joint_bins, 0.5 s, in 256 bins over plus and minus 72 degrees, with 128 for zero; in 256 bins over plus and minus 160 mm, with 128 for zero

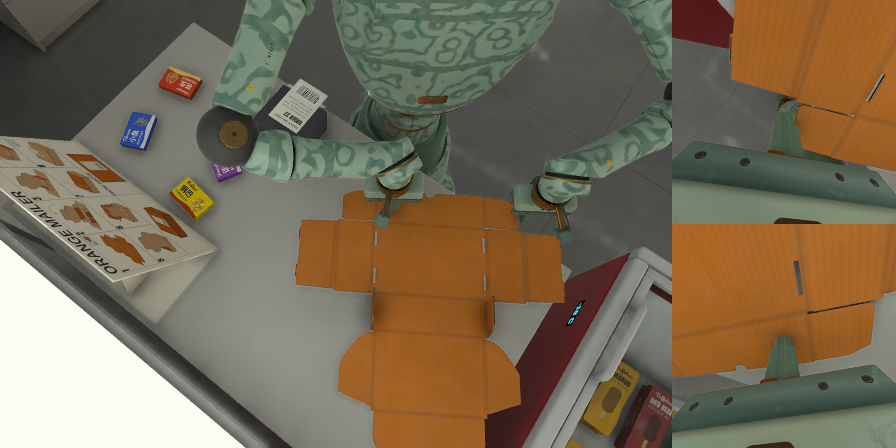R joints 83 28 -115 118 83 -75 125, 331 -79 15, 2 10 -100, -10 -99 -10, 0. L joints 45 46 -68 117 86 -111 95, 364 206 10, 2 4 -100, -9 -100 -4, 0. Torso joints 356. Base. Camera 687 -222 970, -31 2 -95, 3 100 1

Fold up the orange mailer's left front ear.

128 128 128 128 128 128 128 0 129 125 127 128 129 126 132 0 128 128 128 128
